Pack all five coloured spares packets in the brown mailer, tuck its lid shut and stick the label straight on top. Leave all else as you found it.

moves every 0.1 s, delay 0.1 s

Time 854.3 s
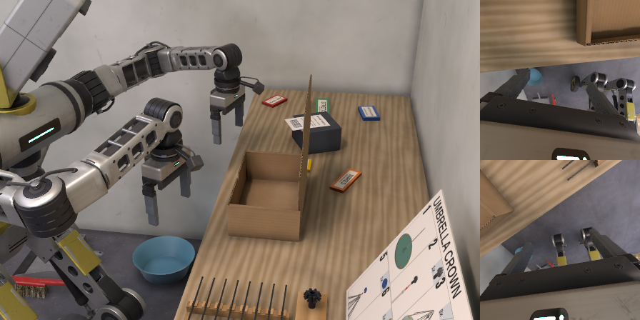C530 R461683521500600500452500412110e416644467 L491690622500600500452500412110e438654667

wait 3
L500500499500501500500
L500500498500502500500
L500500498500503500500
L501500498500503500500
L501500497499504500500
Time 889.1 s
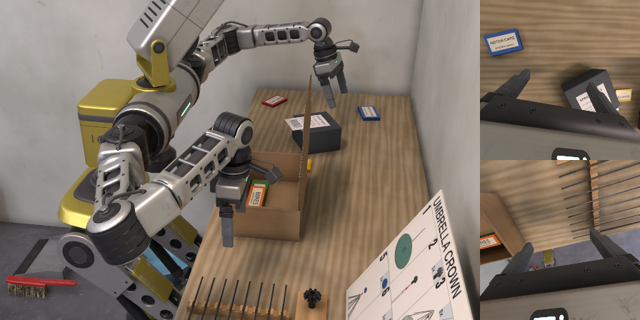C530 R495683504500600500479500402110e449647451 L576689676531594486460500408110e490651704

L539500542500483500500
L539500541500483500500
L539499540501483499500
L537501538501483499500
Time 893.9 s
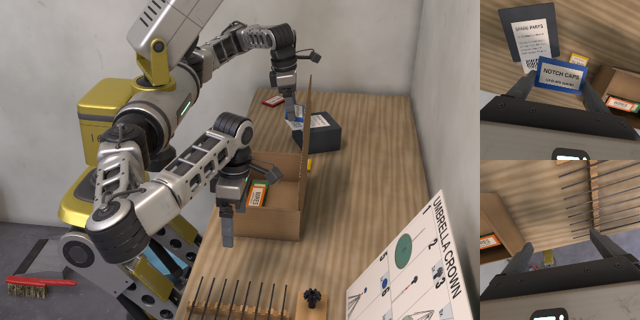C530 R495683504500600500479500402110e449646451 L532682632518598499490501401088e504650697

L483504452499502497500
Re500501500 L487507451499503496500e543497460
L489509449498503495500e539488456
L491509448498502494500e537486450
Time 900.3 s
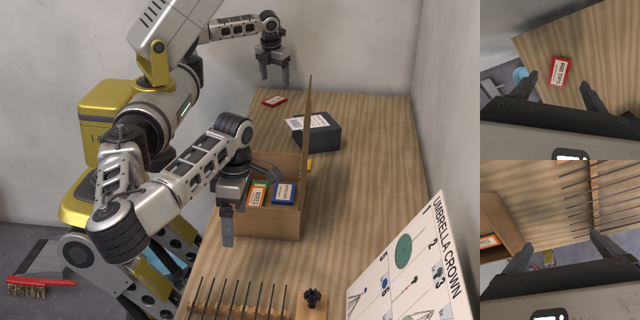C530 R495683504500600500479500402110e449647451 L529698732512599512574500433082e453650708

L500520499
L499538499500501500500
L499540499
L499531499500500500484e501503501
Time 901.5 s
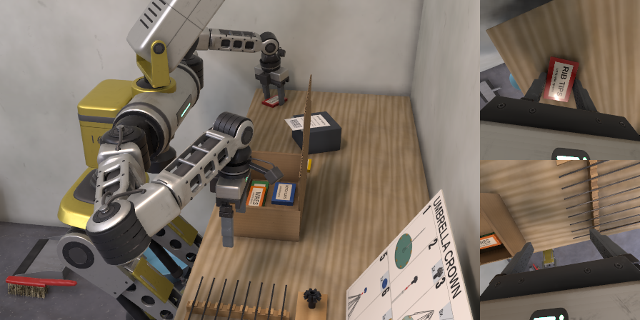C530 R495683504500600500479500402110e449647451 L529715732512598513573500432049e453651708

hold
hold
L500500500500500500492
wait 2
L500477500
L500455498
L500453490500501500500
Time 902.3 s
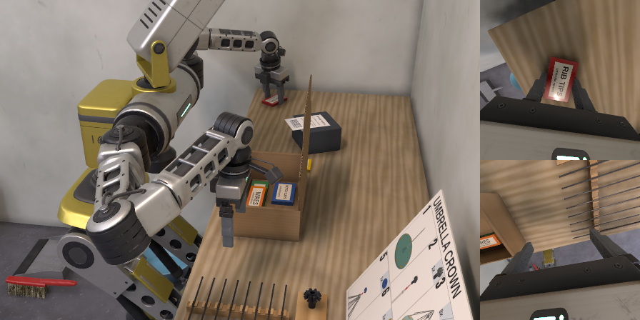C530 R495683504500600500479500402110e449647451 L529712732512598513573500432048e453650708

L500463480500504501500e498501501
L501476466500507501500e497503499
L501487454500509500500e496502500
L501494447500510500500
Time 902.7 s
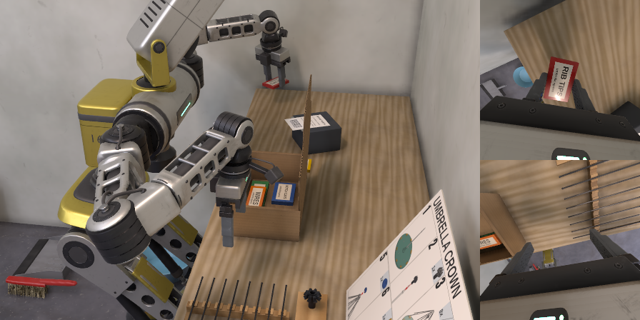C530 R495683504500600500479500402110e449647451 L529695723512598512570500428048e451650708

L501496445499510500500
L501497444499511500500
L501497443499511500500
L501497443499511500500e517501503
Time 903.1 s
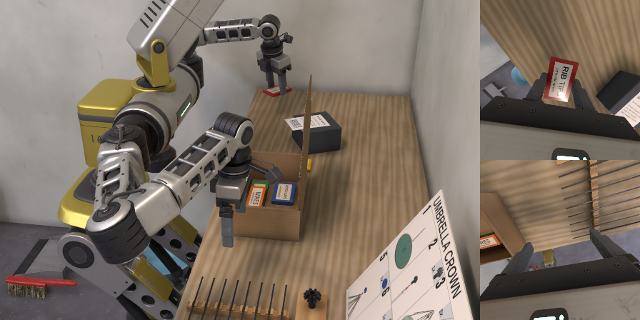C530 R495683504500600500479500402110e449647451 L529693700515598511558500418048e451650708

L501497444499511501500e523503503
L502496445500511501500
L502496444500511500500
L501497444499511500500
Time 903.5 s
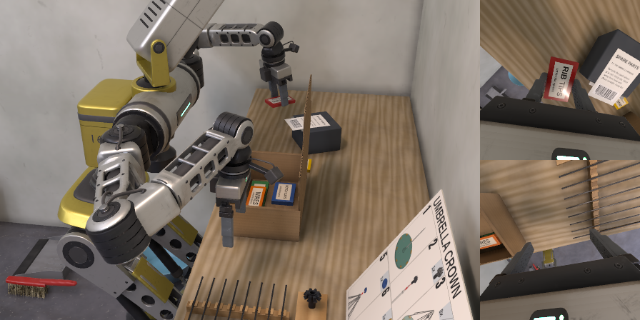C530 R495683504500600500479500402110e449647452 L530692676516598508544501410048e461650709

L500497444499511500500
L500497444499511500500
L499497445500511500500
L498498445500510500500
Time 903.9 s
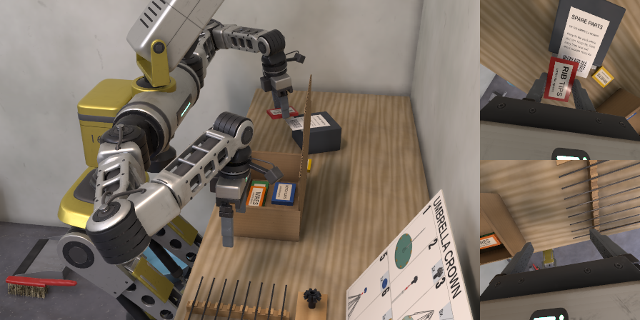C530 R495683504500600500479500402110e449647452 L530690652517598505528500404048e480649707

Re500500501 L497499445499510500500e557495475
L497499444499511500500e556493469
L496499444499511500500
L495500445500511500500
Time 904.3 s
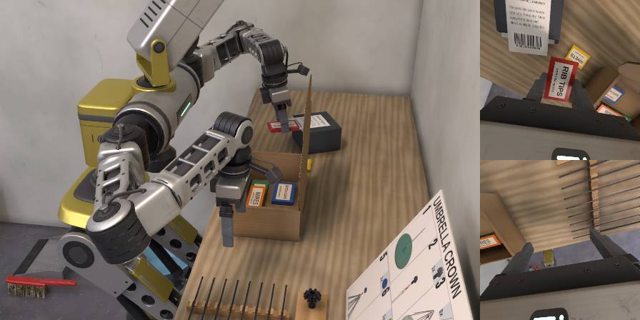C530 R495683504500600500479500402110e449647451 L528689628518598503513500401048e505647696

L494500445500511500500
L494500445499511500500
L494500444499511500500
L494500444499511500500e528492443
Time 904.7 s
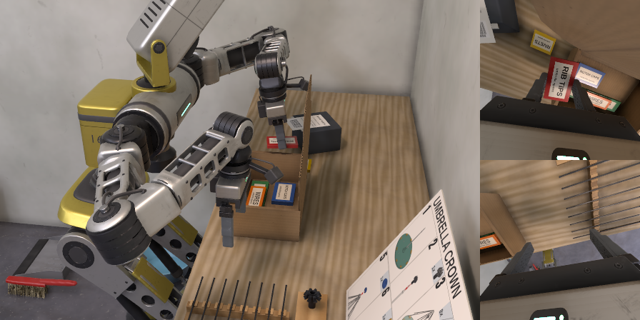C530 R495683504500600500479500402110e449647452 L526689601518598500495500400048e529645668

L494500448500510500500e522494448
L496499468499507500500e511498469
Le502499491
hold
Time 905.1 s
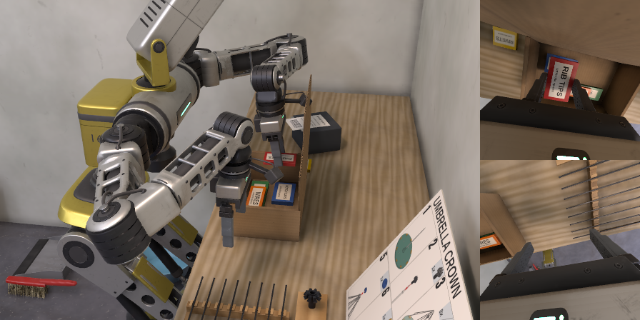C530 R495683504500600500479500402110e449647451 L523689583517598498483501401048e535644653

hold
hold
L500500500
L502509500
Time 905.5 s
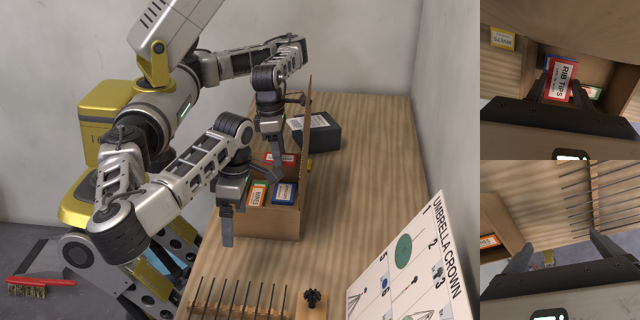C530 R495683504500600500479500402110e449647452 L523689584517598497483500402048e535643654

L506525499
L508535499
L508537499
L505533499
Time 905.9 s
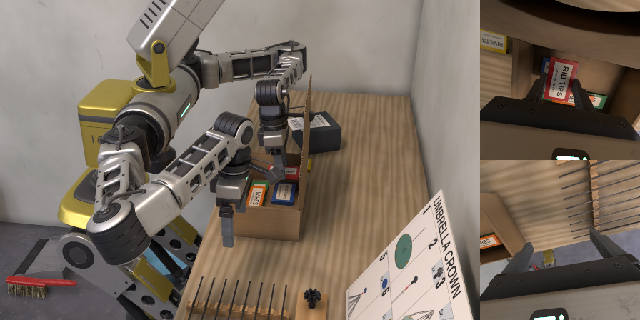C530 R495683504500600500479500402110e449647451 L526700583517599497483500402048e535649654

L502528500
L501520500
L500511500
L500504500500500500510
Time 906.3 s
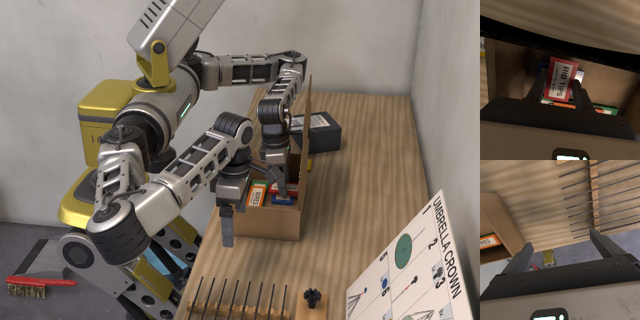C530 R495683504500600500479500402110e449647452 L527711583517598497483500402048e535656655

L500501500500500500508
hold
hold
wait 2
L497477500
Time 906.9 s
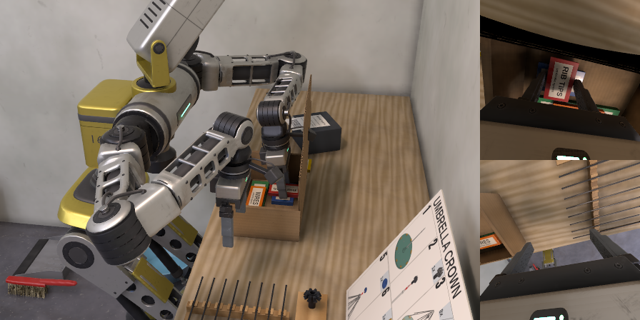C530 R495683504500600500479500402110e449647452 L527712583517598497483500402056e535656655

L494454501
L493449503500501500500e500470501
L494457505500504500503
L497473511500509499500
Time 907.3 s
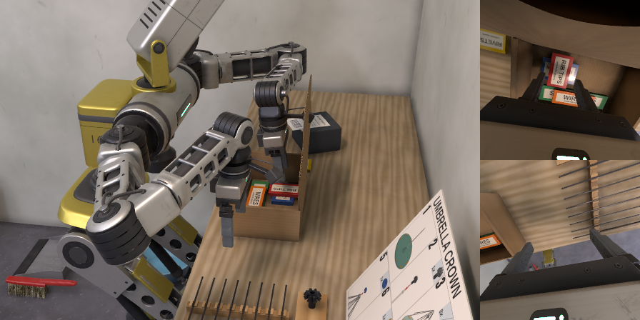C530 R495683504500600500479500402110e449646451 L525694584517598496481499402059e534645655

L499489516499515499500
L501497519498518499500
L502499519498518499505
L502500519499518499500
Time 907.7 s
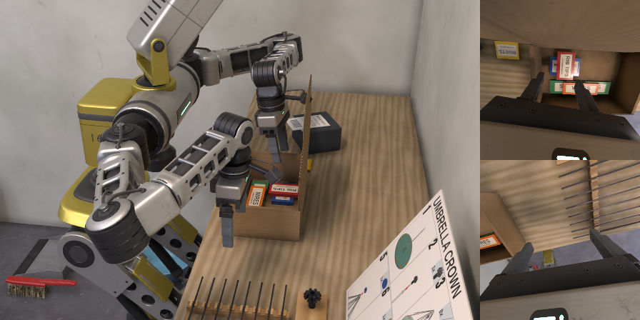C530 R495683504500600500479500402110e449646451 L524689590518598491463498407059e531645664

L501500520499519499500
L501500520498519499500
L501500520498519499505
L501500519498519499500
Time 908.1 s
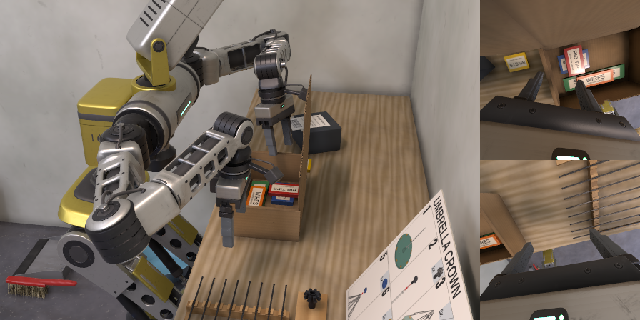C530 R495683504500600500479500402110e449646451 L525689598516597484439497421064e524648678

L500500519498519498503
L500500520499518498500
L501500520499518499500
L501499520498519499500
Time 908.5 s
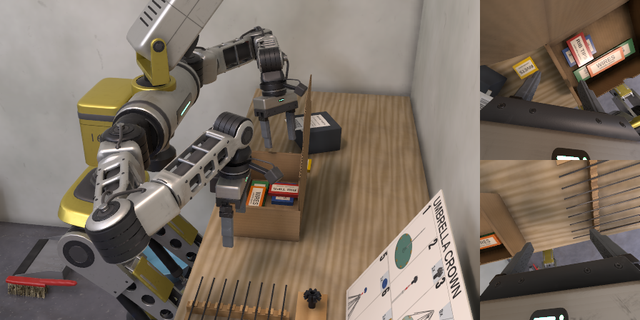C530 R495683504500600500479500402110e449646451 L525689607512597477419497441072e513650690

L502500520498519499505
L503500519498519499500
L505500518499519498500
L507500517499519498500
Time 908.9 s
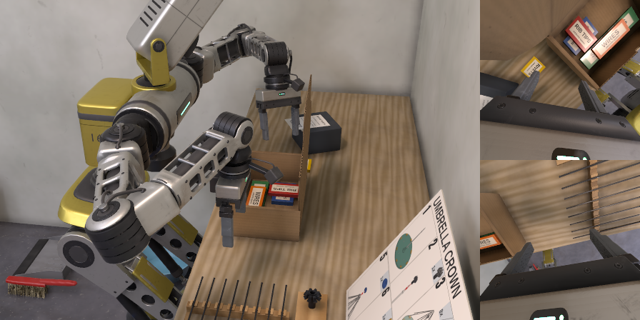C530 R495683504500600500479500402110e449646451 L526689615506596471406496466077e501650698

L509500516498519499500
L510500516498519499500
L512499515498518498500
L513500515499518498500
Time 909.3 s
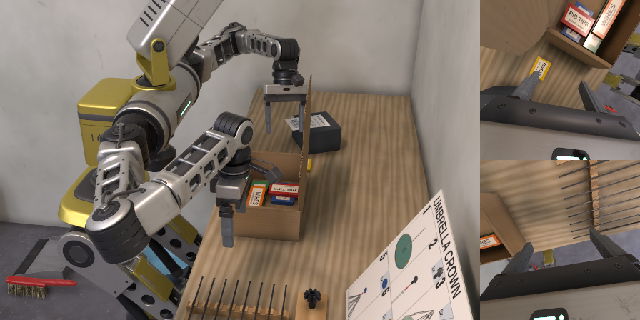C530 R495683504500600500479500402110e449646451 L530689622500595468400498494077e495650702

L512503514499518499500
L509517510499513499500
L505529506499508499500
L502523503
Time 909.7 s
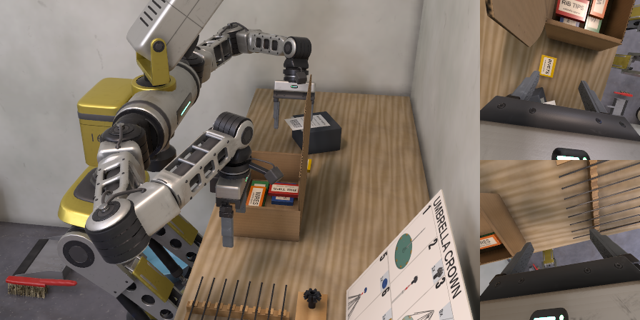C530 R495683504500600500479500402110e449646451 L535692628493594467402500518077e494651702

hold
hold
hold
L500500500
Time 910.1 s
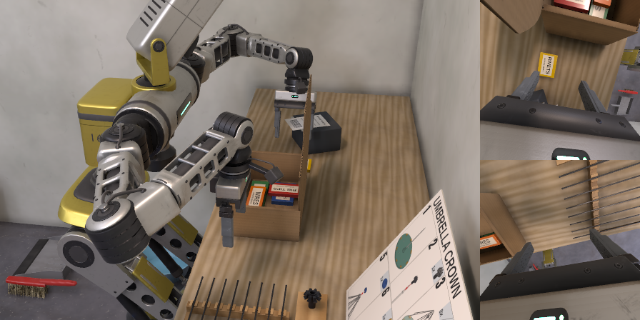C530 R495683504500600500479500402110e449646451 L535697629493594466402500521077e493652702

L501503499
L508519492500498500500
L515536486500496500500
L516539485
L514532488500499500484
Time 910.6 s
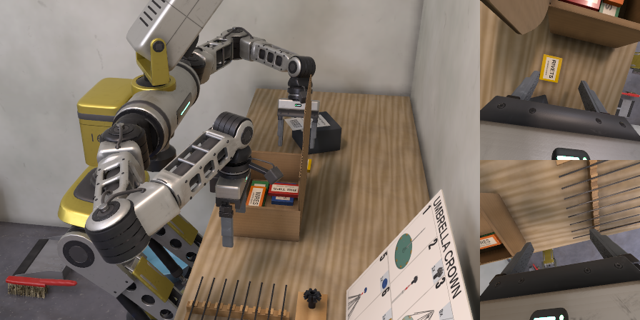C530 R495683504500600500479500402110e449646451 L539705625494594466402500518077e497654700

L509520493e511503494
L504509497e505501497
L502501499e502499499
Le500500500
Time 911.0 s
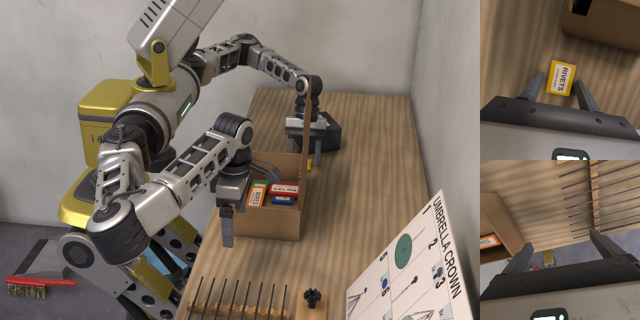C530 R495683504500600500479500402110e449647451 L543715622494594466402500517061e502657697

L500500500
L499500500500500500475
hold
L500500500
